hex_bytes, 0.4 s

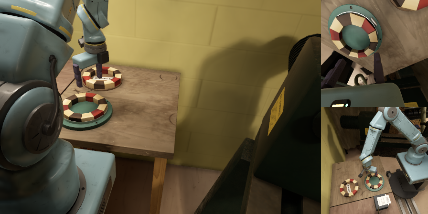R -184 383 703, 0 100 1, 59 -1 81, 72. Camera 513, 5 58 81, 100 -8 0

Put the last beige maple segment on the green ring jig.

77974868A800800800000
